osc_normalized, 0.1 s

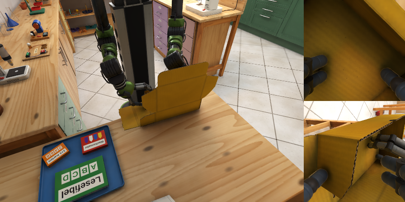R 422 -135 847, 22 78 -59, 1 60 80, 70, tips 0 -44 145, 12 43 147, -12 43 146. L 491 42 800, -1 -1 -100, 86 51 -2, 69, tips 0 43 145, 12 -43 147, -12 -43 147. Base. Camera 1006 -332 1407, -68 26 -69, 40 92 -5

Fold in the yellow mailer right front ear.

[-0.024, 0.083, -0.008, -0.006, -0.016, 0.019, -0.10, 0.000, 0.000, 0.000, 0.000, 0.000, 0.000, 0.000, 0.000, 0.000, 0.000, 0.000, 0.000, 0.000, 0.000, 0.000, -0.14, 0.000, 0.000, 0.000, 0.000, 0.000, 0.000, 0.000, 0.000, 0.000, 0.000, 0.000, 0.000]
